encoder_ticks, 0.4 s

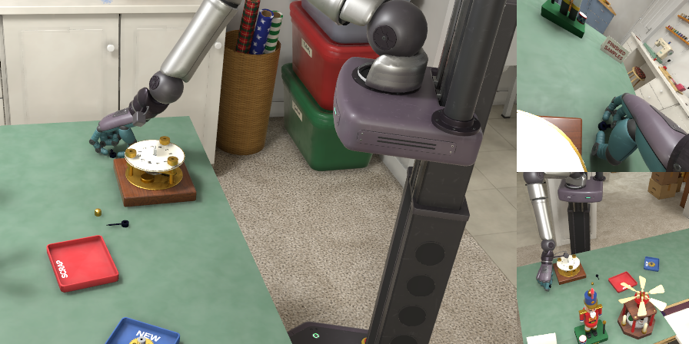R joints 29 80 23 81 21 -18 -49, 645 -102 -3, 3 0 -100, 99 -10 3, 12, tips 18 27 106, 18 64 108, 7 44 65, -10 42 58, -22 41 52. Torso joints 848. Base. Camera 260 1416 977, 2 -84 -54, -99 -9 11
2381,2955,2309,2971,2291,1847,1489,12,18,27,106,18,64,108,7,44,65,-10,42,58,-22,41,52,848,0,0,2048

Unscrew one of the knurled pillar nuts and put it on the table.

2381,2943,2308,2980,2295,1849,1489,12,18,27,106,17,67,107,7,44,73,-10,41,63,-21,38,58,848,0,0,2048
